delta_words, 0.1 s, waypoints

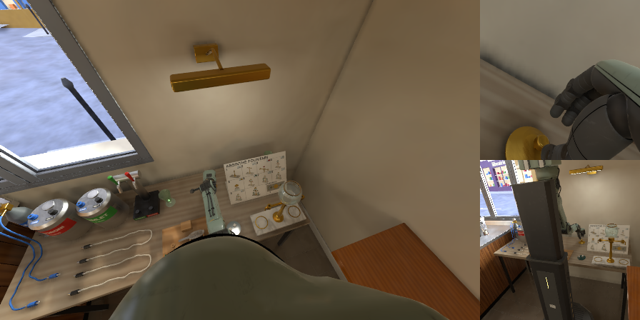R -212 949 599, -2 98 20, -13 -21 97, 38, tips 20 28 149, 31 85 150, 8 85 150, -13 48 80. Base. Head -18 50. Camera 1042, 0 77 64, 100 0 0

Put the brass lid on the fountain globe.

R down 17 away 4 tipaway 0 close 10t500508499i499496499m500496499r500500498 B500500500 E496503
